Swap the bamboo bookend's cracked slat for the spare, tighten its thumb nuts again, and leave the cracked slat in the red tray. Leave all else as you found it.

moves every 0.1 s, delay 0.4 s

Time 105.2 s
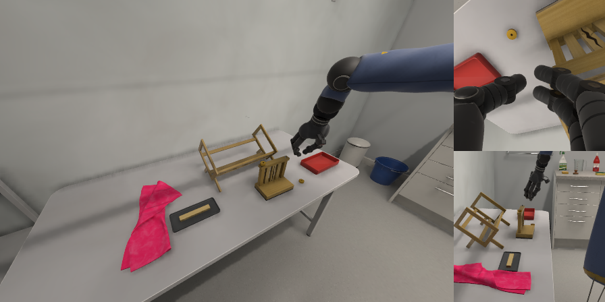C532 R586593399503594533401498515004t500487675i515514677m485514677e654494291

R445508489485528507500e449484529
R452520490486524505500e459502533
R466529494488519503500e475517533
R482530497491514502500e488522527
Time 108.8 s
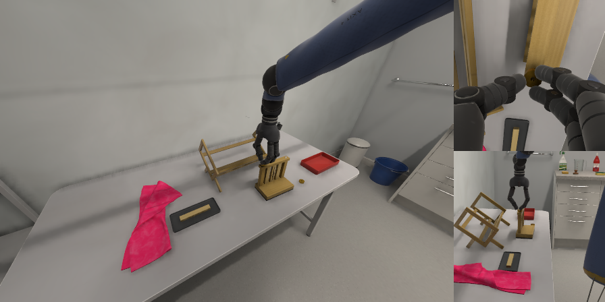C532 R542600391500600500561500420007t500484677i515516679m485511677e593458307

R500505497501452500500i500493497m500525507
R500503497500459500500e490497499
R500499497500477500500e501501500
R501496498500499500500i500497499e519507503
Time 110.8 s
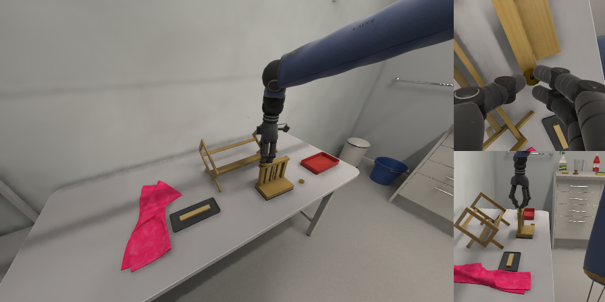C532 R542599391500600500492500400008t500484677i515514678m485515679e610472312

R500499498500548500500e509516507
R500500498499548500500
R499499498499548500500e507514506
R499499498500548500500
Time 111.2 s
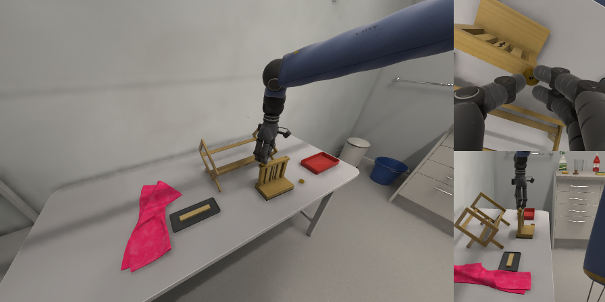C532 R543599391500600500427500432008t500484677i515514678m485515679e615478314

R498498498500548500500
R498499498500548500500e505514506
R498500498500548500500
R497499498500548500500e504513506
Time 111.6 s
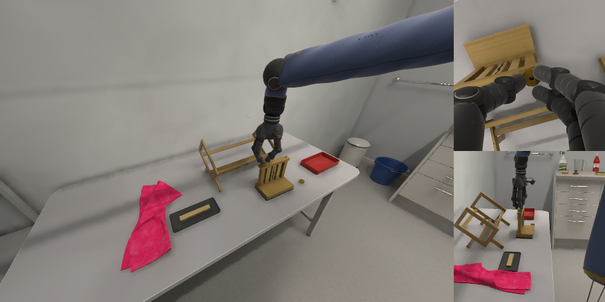C532 R543599390500600500400500499008t500484677i515514678m485515679e619484316

R498499499499540500500
R498499499499521500500
R499499499500506500500
hold
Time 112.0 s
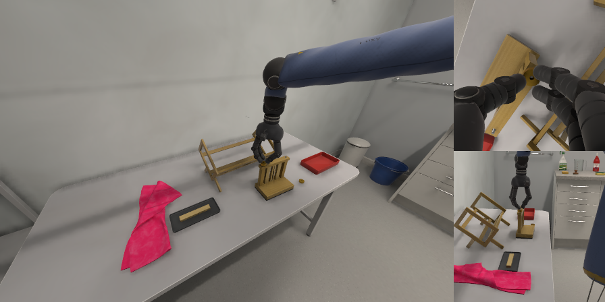C532 R543599389500600501426500567008t500484677i515514678m485515679e622490317

hold
R499504499e497499501
R499509500500496500500e494493499
R499506500500482500500e492486496
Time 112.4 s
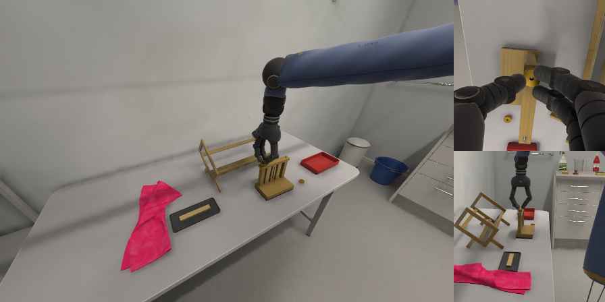C532 R543599389500600500455500590008t500484677i515514678m485515679e623493319

R500505499500466499500e492488497
R500505499500458499500m500502501e493491498
R500505499500454500500i500502501m500503501e494492498
R500505500499453499500e493491498
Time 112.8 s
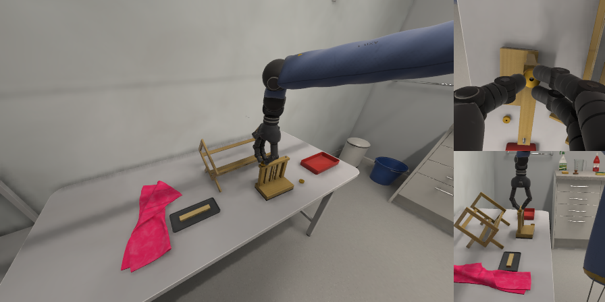C532 R543600390500600500453500588006t500484677i515513677m485513677e622490318

R500505500500454499500m500504502e494496501
R500504500500456499500i500502502m500505502e497500502
R500504500500456499500e495497501
R499505500500453499500i500502503m500505503e490492499
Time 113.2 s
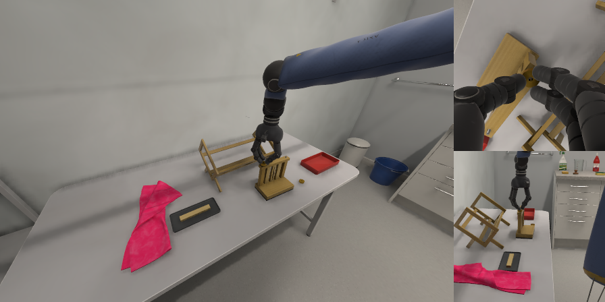C532 R543600390500600501412499548006t500484677i515513677m485512677e619484316

R499505500500451499500m500506503e488489498
R498505500500450499500i500502503e488489499
R498505500501450499500i500503503e488489498
R499505500501450499500i500503502m500506502e488489498
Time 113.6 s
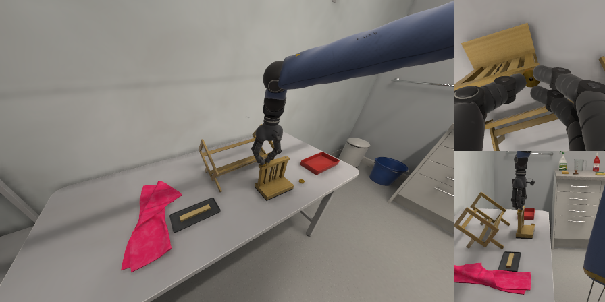C532 R543600391499600500402499482007t500484677i515514677m485513677e617481315

R498506500501450499500i500504502m500506502e487489498
R498506500501450500500m500506502e487489497
R498506499501450500500
R498506498501449500500
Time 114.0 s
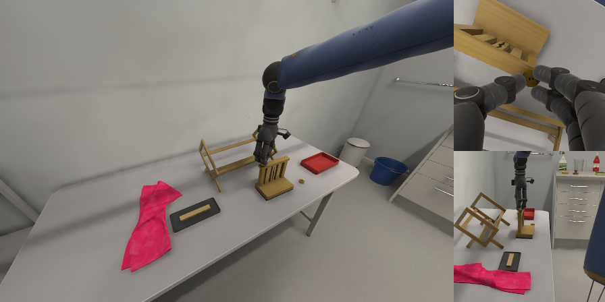C532 R543600391500600500440500420007t500484677i515514678m485513678e611474313

R498506498501450500500e486489497
R498506498501450500500
R498506498501449500500
R498506498500448500500e483489496
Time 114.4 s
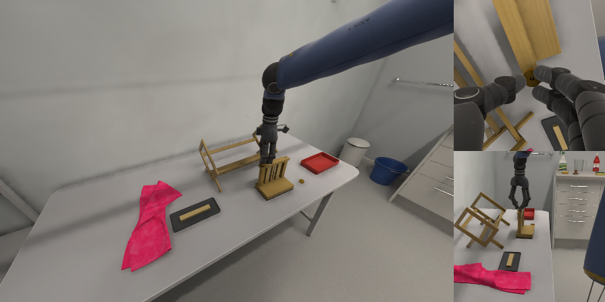C532 R542600392500600500512500401008t500484677i515515678m485515678e605467311

R498506498500447500500
R498505498501447500500
R499503498501456500500
R499499498500476501500
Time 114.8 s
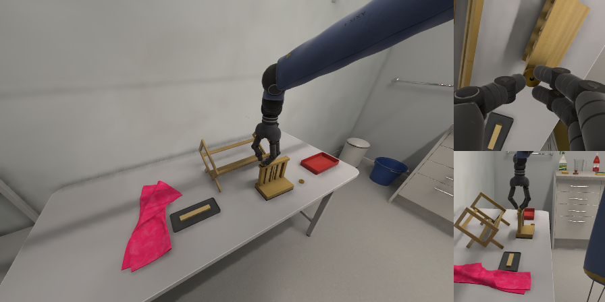C532 R542600391500600500577500436008t500484677i515515678m485515678e598461308

R499496499500501501500e515508503
R499495500500527501500m500499500e526517508
R500497500500545500500i500499500m500496499
R499499500500550500500i500498499
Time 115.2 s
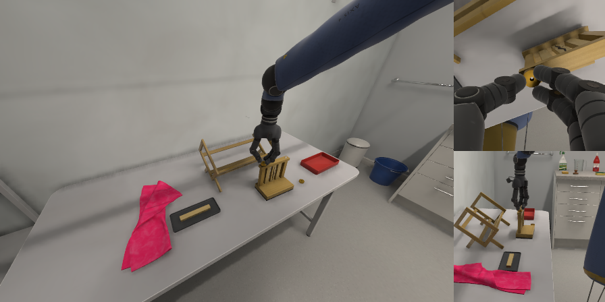C532 R542600391501600500600499505008t500484677i515514678m485515678e589455305

R498499500500549500500m500497499
R499499500500549500500i500498499e514516509
R500499500500549500500i500499499m500499499
R500499500500549500500
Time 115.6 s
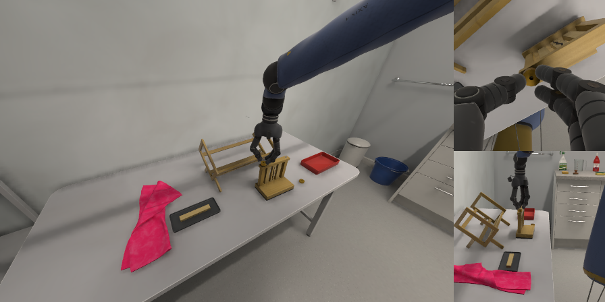C532 R542598390500600500596500473010t500484677i515517680m485518679e597459306

R501499500499550500500e513517509
R500499500499549500500
R499500499500549499500
R500500499500549499500e511516508
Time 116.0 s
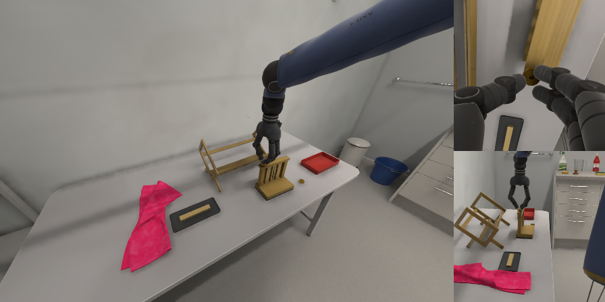C532 R542598391500600500551500414008t500484677i515515679m485515678e605466309

R500499498500549500500
R500498498500549500500e510515506
R500500498499549500500
R499499498499548500500e509516507
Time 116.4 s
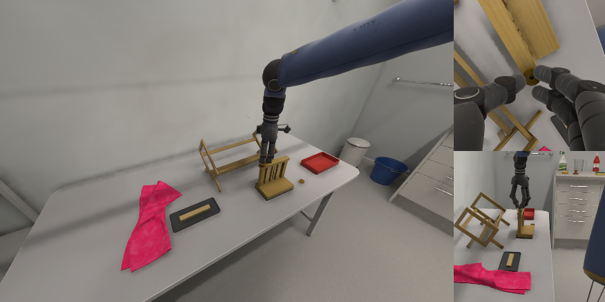C532 R543598391500600500478500402008t500484677i515515678m485515678e611473312

R499499498500547500500
R499499498500547500500e508514505
R499500498500548500500
R499499498500548500500e506514506
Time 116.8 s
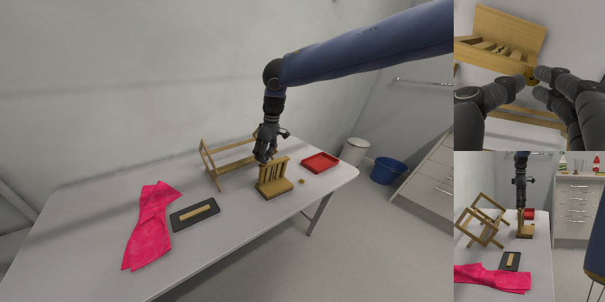C532 R543598390500600500417500444008t500484677i515515678m485515678e616479314

R499499498500547500500
R498499498500546500500
R498500498499547500500e504513506
R498499499499544500500
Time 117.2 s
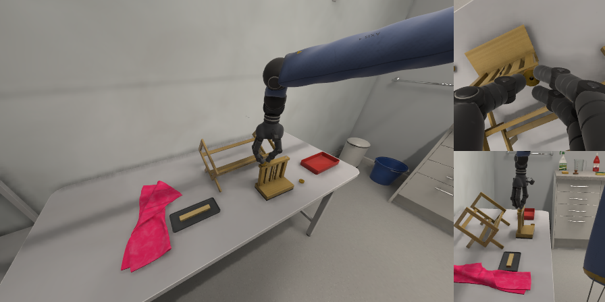C532 R543598390500600500401500513008t500484677i515515678m485515678e620485316

R497499499500527500500
R498499499500509500500
hold
hold
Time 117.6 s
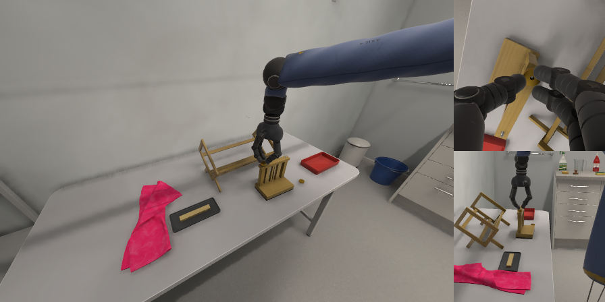C532 R543599389500600500435500576008t500484677i515515678m485515678e622491318

R499504500e498499500
R499509500500497500500e495493499
R499506499501482500500e493486496
R500505499500466499500e493488496
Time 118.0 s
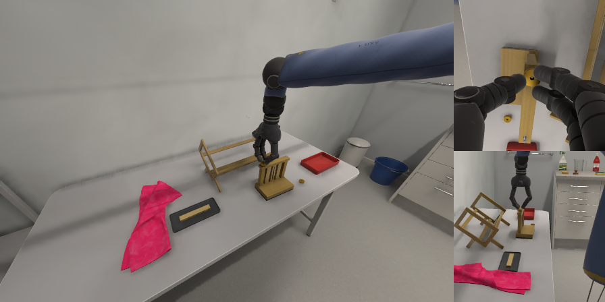C532 R543599389500600500455500589008t500484677i515515678m485515678e623493319

R500505499500458499500e493492498
R500505499500455499500m500502502e494492498
R501504499499453499500i500502502m500503502e493491498
R500504499499453499500e494495500
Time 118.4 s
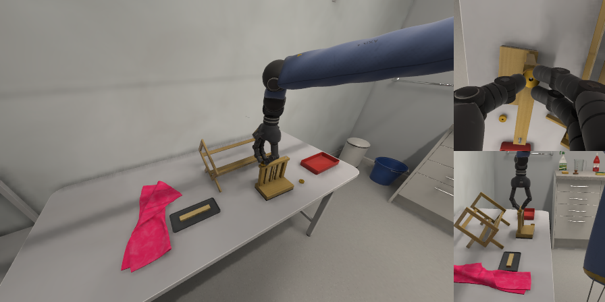C532 R543600390500600501445499583006t500484677i515513677m485513677e621488317

R500505500500455499500i500502502m500504502e497500502
R500505500500456499500e495497501
R499505500500454499500e491492499
R499505500500452499500i500502503e489490499
